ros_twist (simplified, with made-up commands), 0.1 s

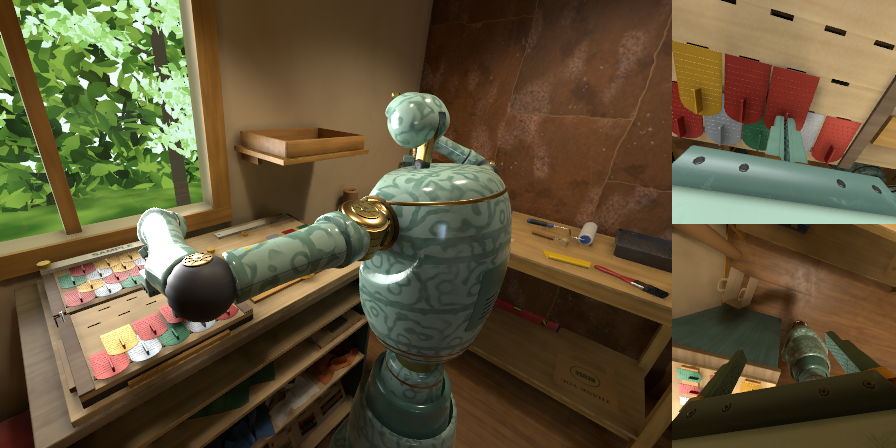R 337 -431 240, 0 1 -100, -86 -50 -1, 110. L 373 517 79, -6 0 -100, 1 -100 0, 3. Base. Camera -266 687 567, 62 -68 -40, -72 -69 6

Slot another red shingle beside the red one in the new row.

right_twist: {linear: {x: 0.000, y: 0.000, z: 0.000}, angular: {x: 0.00, y: 0.00, z: 0.00}}
right_gripper: {position: 0.110}
left_twist: {linear: {x: -0.001, y: -0.001, z: -0.035}, angular: {x: 0.00, y: 0.00, z: 0.00}}
left_gripper: {position: 0.000}
cmd_vel: {linear: {x: 0.000, y: 0.000}, angular: {z: 0.00}}
